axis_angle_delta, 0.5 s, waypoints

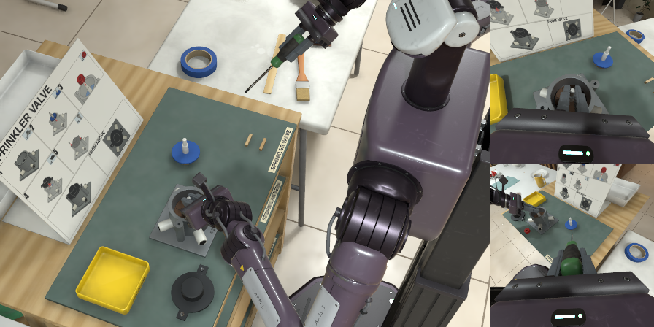R 384 -339 271, 54 55 -64, 71 -70 -1, 29. L 490 54 107, 68 -38 -63, -50 -87 -1, 9. Base. Camera 91 801 1434, 19 -55 -81, -94 -35 1

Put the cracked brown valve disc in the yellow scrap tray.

right position: 0.0 0.0 0.0; rotation: 0.62 -0.79 0.01 0.1; gripper: 0.0
left position: 0.2 0.6 6.3; rotation: -0.20 0.16 0.97 0.9; gripper: 0.0
base: 0.0 0.0 0.0
